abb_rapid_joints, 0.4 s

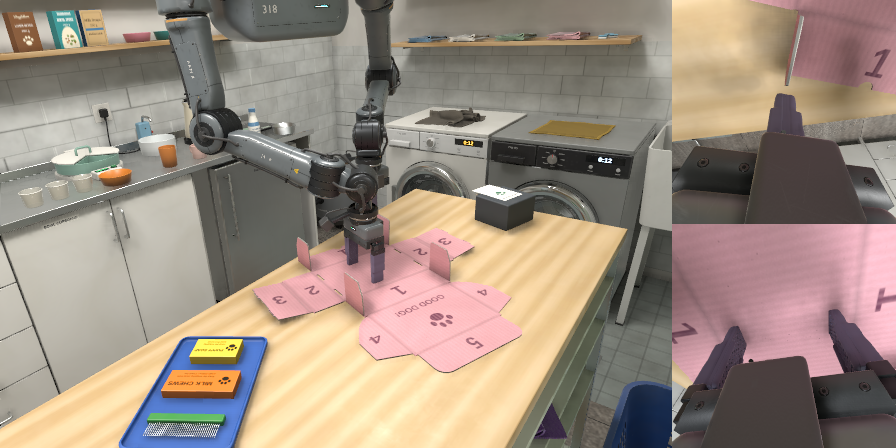R joints 4 1 -38 75 -17 -77 -35, 345 -12 15, -1 0 -100, 100 0 -1, 94. L joints -26 21 -37 114 4 -80 38, 181 119 71, 0 0 -100, 0 -100 0, 0. Torso joints 687. Base. Camera 1169 -541 559, -80 45 -40, 51 86 -6
T_ROB_R: MoveAbsJ [3.9,1.5,-38.2,75.3,-17.1,-77.4,-35.2], vmax, fine, tool0;
T_ROB_R: g_MoveTo 93.6;
T_ROB_L: MoveAbsJ [-26.4,21.3,-37.3,114.0,3.8,-80.5,38.4], vmax, fine, tool0;
T_ROB_L: g_MoveTo 0.0;
Set_torso [687.5];
Set_base [0.0,0.0,0.0];

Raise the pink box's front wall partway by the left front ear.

T_ROB_R: MoveAbsJ [4.4,1.6,-38.9,73.8,-16.9,-76.0,-35.4], vmax, fine, tool0;
T_ROB_R: g_MoveTo 94.0;
T_ROB_L: MoveAbsJ [-25.7,18.9,-34.5,113.0,2.3,-81.5,36.5], vmax, fine, tool0;
Set_base [0.0,0.1,0.0];
